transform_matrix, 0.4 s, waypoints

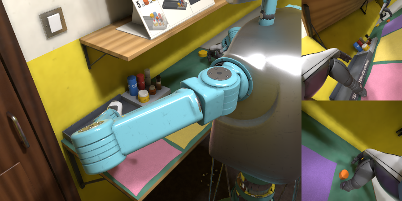R 452 -429 48, 7 -2 -100, 94 -32 7, 48, tips 15 4 124, 15 90 125, 6 44 74. L 459 244 117, 27 -26 -93, -68 63 -37, 96, tips 15 12 123, 21 -106 124, 4 -106 125. Base. Camera -217 738 813, 57 -57 -60, -75 -66 -9
right matrix: 0.325 0.943 0.065 0.452 0.946 -0.325 -0.019 -0.429 0.003 0.068 -0.998 0.048; gripper: 0.048; thumb: 0.015 0.004 0.124; index: 0.015 0.090 0.125; middle: 0.006 0.044 0.074
left matrix: -0.682 -0.678 0.272 0.459 -0.731 0.633 -0.256 0.244 0.001 -0.374 -0.928 0.117; gripper: 0.096; thumb: 0.015 0.012 0.123; index: 0.021 -0.106 0.124; middle: 0.004 -0.106 0.125
base: 0.000 0.000 0.000

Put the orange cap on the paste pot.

right matrix: 0.326 0.943 0.066 0.452 0.945 -0.325 -0.019 -0.429 0.003 0.068 -0.998 0.035; gripper: 0.039; thumb: 0.015 0.010 0.124; index: 0.015 0.083 0.125; middle: 0.006 0.043 0.073
